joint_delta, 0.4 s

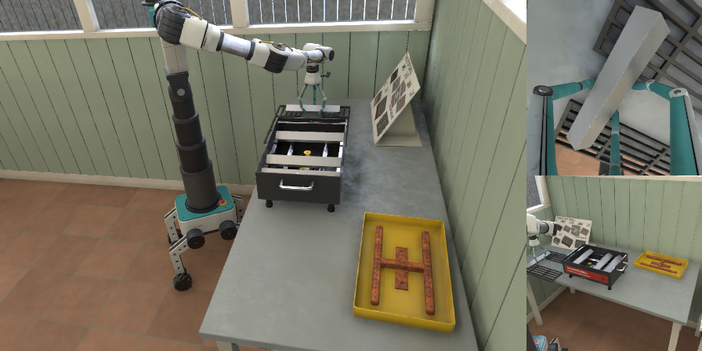R joints 64 11 -78 47 -114 77 -24, 628 -11 18, 0 0 -100, -49 -87 0, 71, tips 0 -46 199, 33 22 199, -33 22 199. Torso joints 455. Base. Camera -66 -1710 908, 19 80 -57, 95 -29 -9

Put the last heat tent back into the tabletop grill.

R501501500501500501501481t500521497i491482498m509481497 B500500500
